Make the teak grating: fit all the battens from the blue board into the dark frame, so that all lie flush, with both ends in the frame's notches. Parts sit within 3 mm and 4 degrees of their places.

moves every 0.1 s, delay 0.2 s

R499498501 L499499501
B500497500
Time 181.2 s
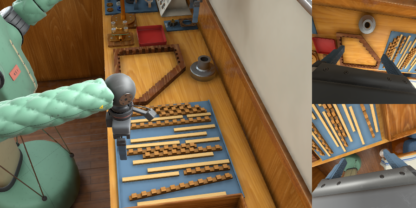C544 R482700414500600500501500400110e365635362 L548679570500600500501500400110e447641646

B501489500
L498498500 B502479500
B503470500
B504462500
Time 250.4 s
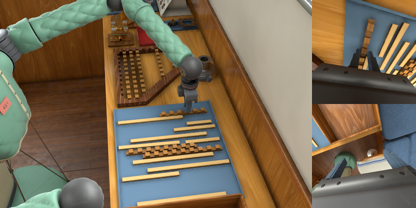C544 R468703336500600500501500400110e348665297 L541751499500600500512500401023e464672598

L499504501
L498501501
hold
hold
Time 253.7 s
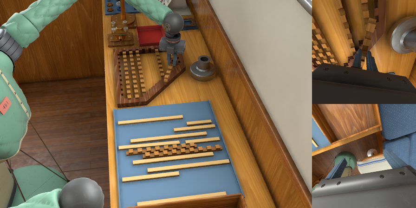C544 R468703336500600500501500400110e348665297 L526739566500600499598500478015e427664646

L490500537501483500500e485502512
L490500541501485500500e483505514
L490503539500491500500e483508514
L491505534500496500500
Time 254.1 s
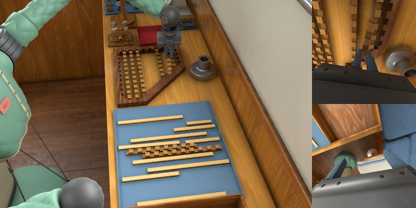C544 R468703336500600500501500400110e348665297 L523739582500600500600500506015e418666654

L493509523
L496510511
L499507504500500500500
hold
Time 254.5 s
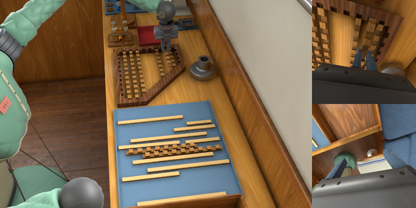C544 R468702336500600500501500400110e348665297 L520743594500600500599500512015e412669659

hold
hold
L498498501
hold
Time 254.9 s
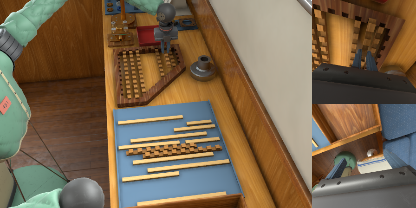C544 R468703336500600500501500400110e348665297 L520744595500600500599500512015e412670659

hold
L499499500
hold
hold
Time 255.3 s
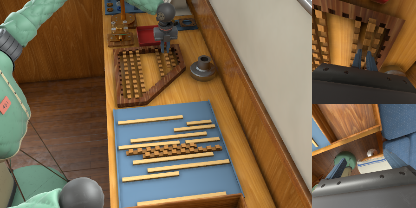C544 R468703336500600500501500400110e348665297 L520744595500600500599500512015e412670659

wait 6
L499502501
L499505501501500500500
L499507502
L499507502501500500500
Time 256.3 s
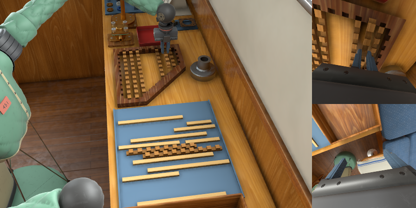C544 R468703336500600500501500400110e348665297 L520746595500600501599500512015e413670659

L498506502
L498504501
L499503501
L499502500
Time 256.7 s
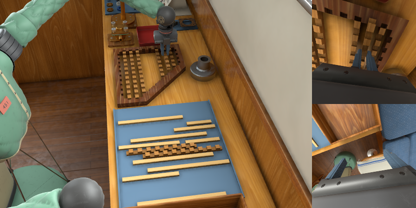C544 R468703336500600500501500400110e348665297 L520749595500600502599500512015e413671659

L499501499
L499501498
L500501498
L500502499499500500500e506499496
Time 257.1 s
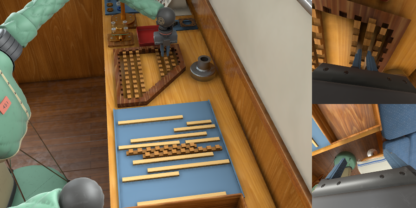C544 R468703336500600500501500400110e348665297 L520750595500600502599500512015e414671659

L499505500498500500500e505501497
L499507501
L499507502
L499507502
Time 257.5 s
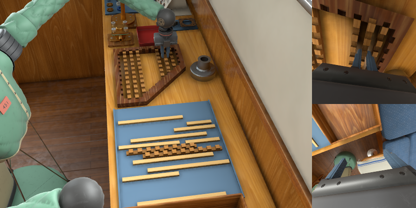C544 R468703336500600500501500400110e348665297 L520752595500600500599500512015e414672659

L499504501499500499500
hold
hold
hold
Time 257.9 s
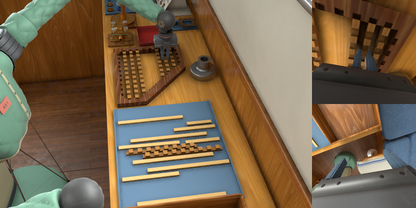C544 R468703336500600500501500400110e348665297 L520754595500600500599500512015e414673659

L499500501499500500510
L499500501500500500508
hold
hold
L499497500
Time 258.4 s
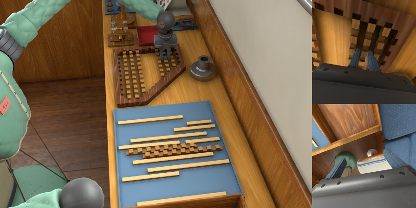C544 R468703336500600500501500400110e348665297 L520754595500600500599500512023e414673659

L499490500
L499483499
L500478490
L502478477e514487488
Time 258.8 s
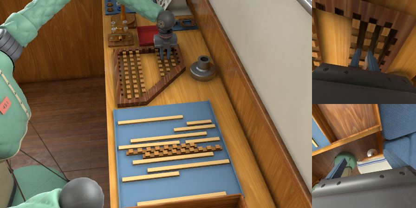C544 R468703336500600500501500400110e348665297 L520752595500600500599500512023e413672659

L504483462e523485481
L505489452e529488477
L505494448e532491474
L505496445e533492472
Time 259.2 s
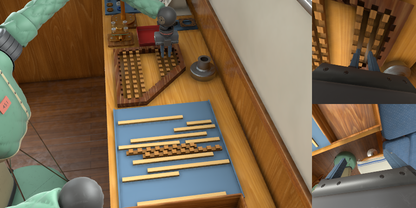C544 R468703336500600500501500400110e348665297 L521744582500600500599500512023e420666652

L505498445e534492469
L505499446e534493467
L505498446e533493466
L505498446499500500500e533495465
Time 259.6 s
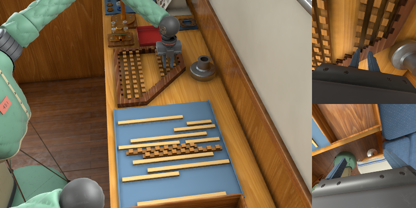C544 R468703336500600500501500400110e348665297 L524743555500600501599500512023e433662640

L505498446e533497463
L505499447e532498461
L505499447e531498459
L505499445e530499458
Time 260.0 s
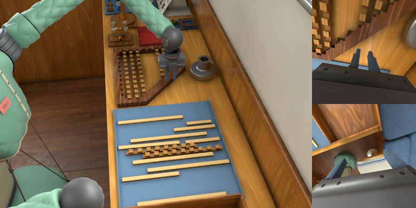C544 R468703336500600500501500400110e348665297 L525743534500600500599500512023e445659625

L505499447e528501458
L505498447e528502455
L505498446e527502453
L505498446e525503452
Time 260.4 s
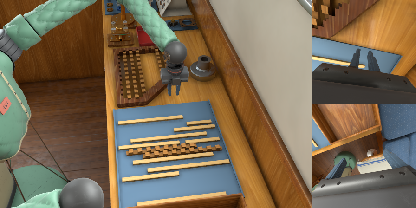C544 R468703336500600500501500400110e348665297 L527743509500600500599500512023e455657606

L505499446e524505451
L505499447e522506450
L505498447e520507449
L505498446e518508448
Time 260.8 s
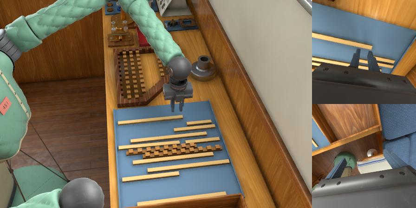C544 R468703336500600500501500400110e348665297 L529743482499600500599500512023e463657586

L505499447e517510447
L504500450e514511450
L504501456e512512453
L503502465e509511460
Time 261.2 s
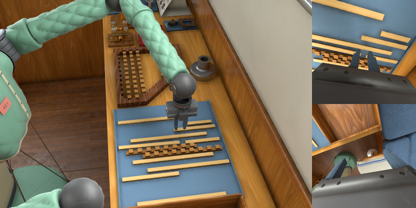C544 R468703336500600500501500400110e348665297 L531743458499600500599501512023e469659565

L501506477e507513472
L500507488
L500504496
hold
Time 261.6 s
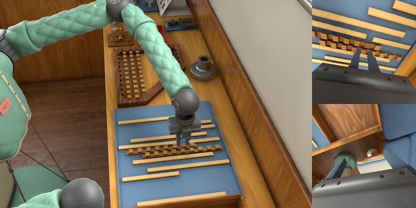C544 R468703336500600500501500400110e348664297 L531746447499600500599500512023e471662555

hold
L500504501
L500509501
L500511501
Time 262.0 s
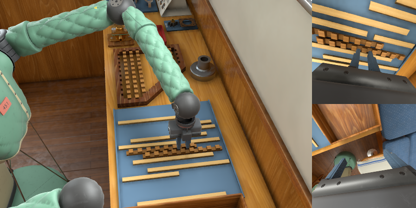C544 R468703336500600500501500400110e348665297 L532747446500600500599500512023e471662554

L499511501
L499508501
L499504501
hold
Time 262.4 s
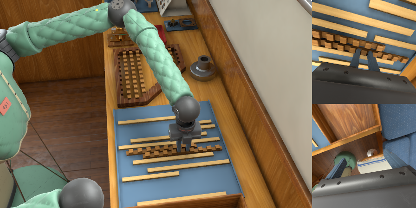C544 R468703336500600500501500400110e348665297 L532752446500600500599500512023e472665554

hold
L499498501500500500477
hold
hold
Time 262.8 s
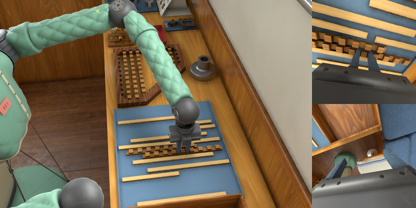C544 R468703336500600500501500400110e348665297 L532753446500600500599500512023e472666554

hold
L499497500
L499491500
L498483502e499496494
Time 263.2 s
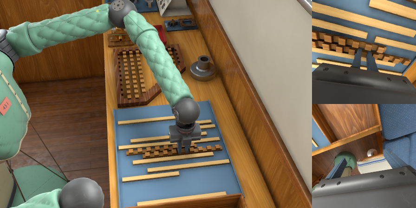C544 R468703336500600500501500400110e348665297 L532753446500600500599500512016e472666554

L497474508e497491500
L494470515500501500500e496490509
L490474530500505500500e494491524
L486483543500509500500e493495536
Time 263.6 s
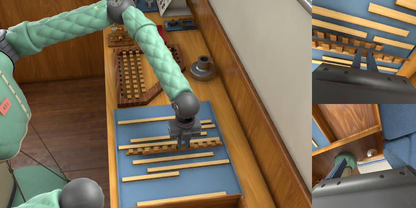C544 R468703336500600500501500400110e348665297 L531744449500600500599500511016e470660557

L485491547500513500500e492500540
L486494546500516500500e492502538
L486498544500518501500e492505536
L485498544500519501500e491506537
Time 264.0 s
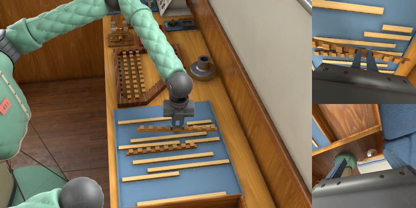C544 R468702336500600500501500400110e348665297 L526739468501600500600499492016e466656577

L485499543500518500500e490508536
L486498544500518500500e489508535
L486498543500518500500e488508534
L486498544500519500500e486508535
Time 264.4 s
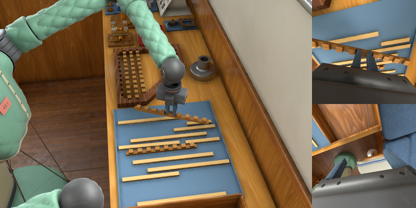C544 R468703336500600500501500400110e348665297 L520739489500600499592500461016e460658596

L485499543501519500500e485508533
L486499542501518500500e485509531
L486498544500518500500e483510532
L486498544500518501500e481510533
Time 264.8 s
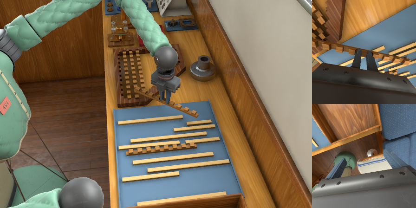C544 R468703336500600500501500400110e348665297 L516739506501600500580500439016e452660614

L485499544500519501500e480511532
L485499544500519500500e479511531
L486499543500518500500e478511530
L486498543500518500500e478510527
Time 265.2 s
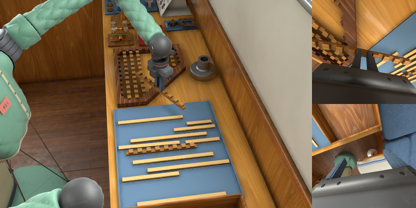C544 R468703336500600500501500400110e348665297 L510739525500600500559500419016e442664631

L486499543500518500500e476511527
L486499543500518500500e475512527
L486499543501518500500e475512525
L486499545501517500500e473511525
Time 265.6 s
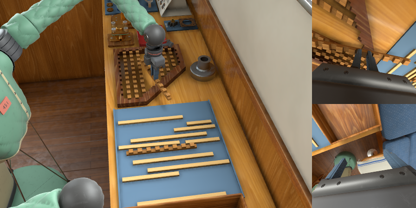C544 R468703336500600500501500400110e348665297 L505739544500600499534499406016e429668645

L484500548500514500500e469513526
L484501547500510500500e469512524
L486503542
L489505535
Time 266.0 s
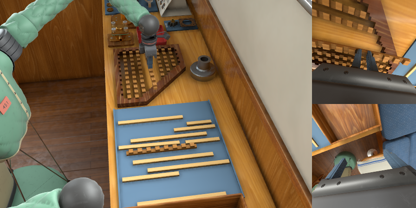C544 R468703336500600500501500400110e348665297 L500740565500600499513499401016e415673658

L493508522
L496510510
L498506504
L499501501
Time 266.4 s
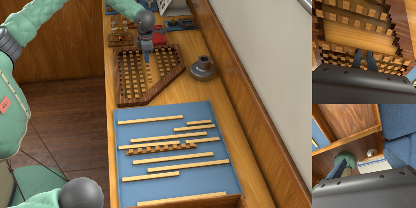C544 R468703336500600500501500400110e348665297 L497743575500600500512500401016e407677664

hold
L499499501500501500500
hold
L499499501
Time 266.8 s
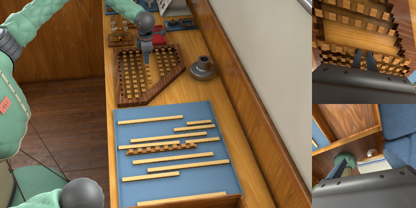C544 R468703336500600500501500400110e349665297 L497744575500600500512500401016e407678664

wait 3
L500499500
hold
L499499501
hold
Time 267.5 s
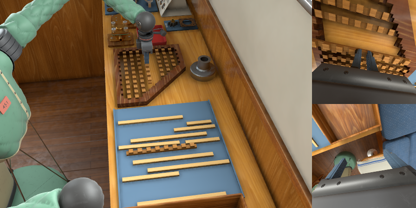C544 R468703336500600500501500400110e348665297 L497744575500600500512500401016e408678664

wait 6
L500502500
L500505500499500500500
L500507500
L500506500
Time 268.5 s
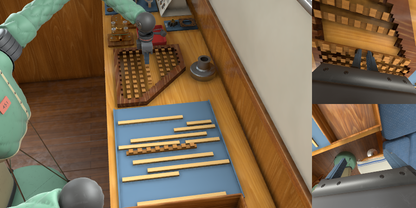C544 R468703336500600500501500400110e349665297 L497746575500600500512500401016e408678664

L499505500499500500500
L499504500e504500498
L499503501e504500498
L499502501e504500498
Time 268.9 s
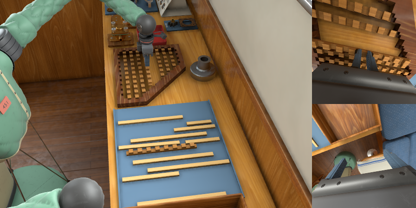C544 R468703336500600500501500400110e349665297 L497748574500600498512499401016e408679664

L499501503
L498501504
L498501503
L499502502501500500500
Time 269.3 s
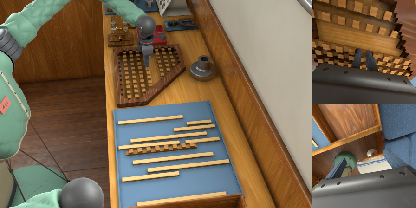C544 R468703336500600500501500400110e348665297 L497750575500600498511498401016e408679664

L500504502
L500507501
L499509500
L499508500
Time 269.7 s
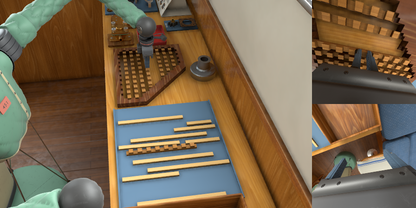C544 R468703336500600500501500400110e348665297 L498752575500600500512500401016e409680664

hold
L499500501
hold
hold
